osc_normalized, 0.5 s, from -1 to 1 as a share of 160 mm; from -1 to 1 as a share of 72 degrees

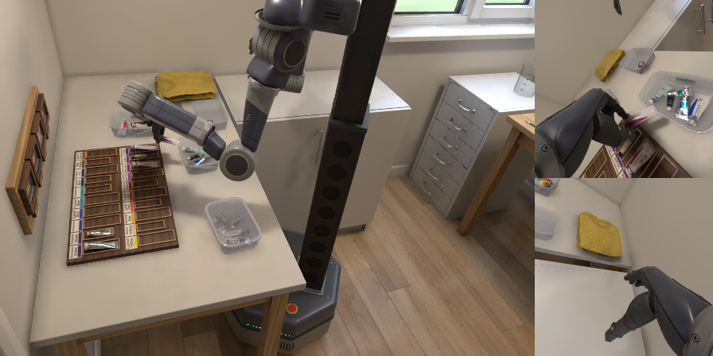R 252 -461 153, 0 0 -100, 100 0 0, 96, tips 15 -12 123, 21 106 124, 4 106 125, -13 107 122, -28 104 102. L 428 166 95, 5 -9 -99, -14 99 -9, 7, tips 15 -31 124, 16 -60 126, 7 -45 63, -10 -42 56, -22 -42 51. Base. Camera -73 1126 804, 13 -77 -63, -97 -23 9

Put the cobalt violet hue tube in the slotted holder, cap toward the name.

[0.000, 0.002, 0.001, 0.000, 0.000, 0.000, -1.00, 0.000, 0.000, 0.000, 0.000, 0.000, 0.000, 0.000, 0.000, 0.000, 0.000, 0.000, 0.000, 0.000, 0.000, 0.000, 0.133, 0.592, -0.209, 0.013, -0.004, 0.289, 1.00, 0.008, -0.010, -0.004, 0.000, 0.000, 0.000, 0.000, 0.000, 0.000, 0.003, -0.009, -0.010, 0.000, 0.000, 0.000, 0.000, 0.000, 0.000]
